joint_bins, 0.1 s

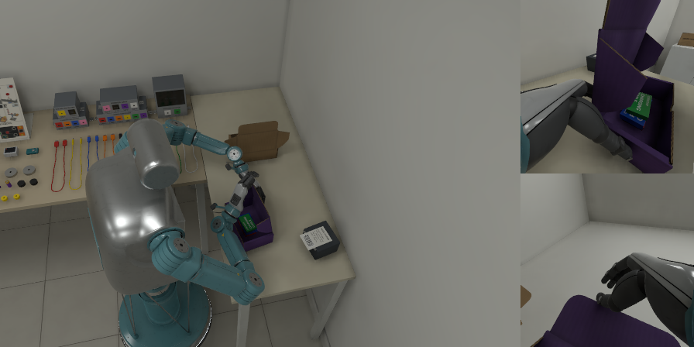R joints 55 28 -93 116 -78 -70 110, 464 26 1081, 88 47 -9, 11 -1 99, 22, tips 15 34 123, 22 70 126, 4 71 125. L joints 56 39 -70 83 107 -45 -7, 470 70 859, -43 -52 -74, -77 64 1, 96, tips 15 12 123, 21 -106 124, 4 -107 126. Torso joints 315. Base. Camera -21 -885 2387, 31 55 -78, 90 -42 6

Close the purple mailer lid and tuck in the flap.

124 127 125 124 119 125 131 106 128 126 128 128 128 128 128 128 128 128 128 128 128 128 128 128 255 128 128 128 129 129 128 128 128 128 128 128 128 128
